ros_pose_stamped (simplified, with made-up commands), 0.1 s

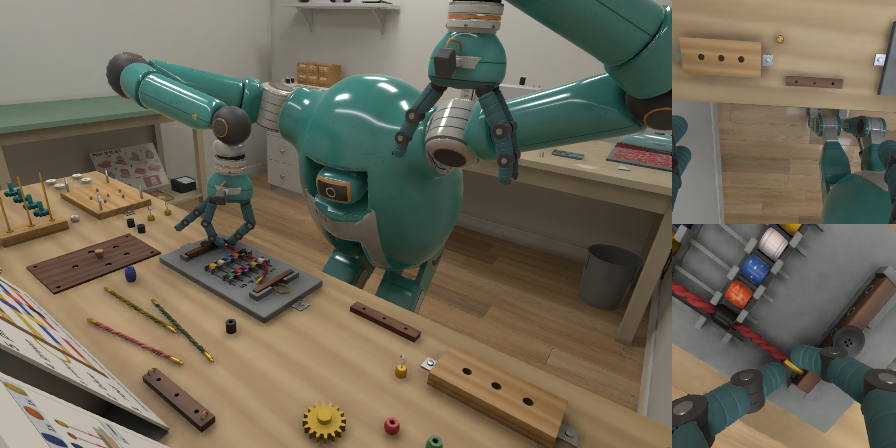R 356 -118 32, 8 -4 -100, 64 -77 8, 49, tips 0 -8 142, 12 13 145, -12 104 128. L 339 322 293, 0 0 -100, 0 -100 0, 126, tips 0 75 145, 12 -74 147, -12 -74 147. Base. Camera 851 517 434, -73 -54 -42, -60 80 4
right_pose: {position: {x: 0.3562, y: -0.1181, z: 0.0323}, orientation: {x: 0.939, y: 0.341, z: 0.032, w: 0.031}}
right_gripper: {position: 0.0488}
right_thumb: {thumb_x: 0.0000, thumb_y: -0.0076, thumb_z: 0.1420}
right_index: {index_x: 0.0115, index_y: 0.0129, index_z: 0.1454}
right_middle: {middle_x: -0.0115, middle_y: 0.1038, middle_z: 0.1281}
left_pose: {position: {x: 0.3394, y: 0.3217, z: 0.2933}, orientation: {x: 1.000, y: 0.001, z: 0.000, w: 0.000}}
left_gripper: {position: 0.1261}
left_thumb: {thumb_x: 0.0000, thumb_y: 0.0751, thumb_z: 0.1454}
left_index: {index_x: 0.0115, index_y: -0.0740, index_z: 0.1466}
left_middle: {middle_x: -0.0115, middle_y: -0.0740, middle_z: 0.1466}
base: {forward: 0.0000, left: 0.0000, turn_left: 0.000}

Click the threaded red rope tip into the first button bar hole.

right_pose: {position: {x: 0.3560, y: -0.1195, z: 0.0302}, orientation: {x: 0.940, y: 0.340, z: 0.030, w: 0.031}}
right_gripper: {position: 0.0458}
right_thumb: {thumb_x: 0.0000, thumb_y: -0.0062, thumb_z: 0.1432}
right_index: {index_x: 0.0115, index_y: 0.0089, index_z: 0.1454}
right_middle: {middle_x: -0.0115, middle_y: 0.1032, middle_z: 0.1278}
left_pose: {position: {x: 0.3397, y: 0.3215, z: 0.2936}, orientation: {x: 1.000, y: 0.001, z: 0.000, w: 0.000}}
base: {forward: 0.0001, left: -0.0001, turn_left: 0.000}
